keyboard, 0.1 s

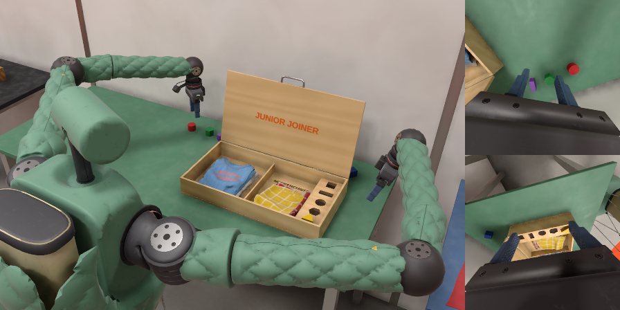R 465 960 1221, -29 94 17, -50 0 -87, 100. L -166 1011 1827, 0 100 -1, -37 0 93, 52. Base. Camera 1172, 0 56 83, 100 0 0

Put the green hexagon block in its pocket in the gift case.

L> d11 f12 w15 q1
